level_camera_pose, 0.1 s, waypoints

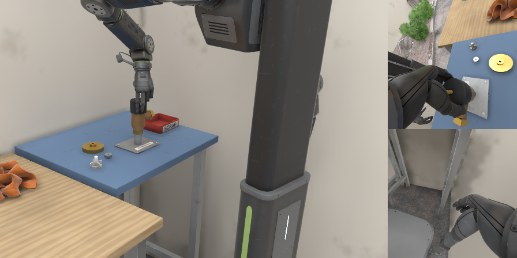R 289 767 1394, -21 93 -30, -57 13 81, 81, tips 13 -10 103, 18 89 104, 3 90 105, -11 90 102, -24 88 86. L -169 423 1406, -6 97 25, -22 -26 94, 56, tips 11 -5 104, 20 -74 106, 6 -73 105, -8 -33 55, -17 -32 50. Base. Camera 1402, 2 34 94, 100 -6 0
R572692598479593470443513581081t500500500i500500500m500500500r500500500l500500500 L458606601494597525478474594056t500500500i500500500m500500500r500500500l500500500 B500500500

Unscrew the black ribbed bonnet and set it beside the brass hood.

L458606602479597515422474557040t503482499i499507500m500509499r500500497l500500498 B501500500
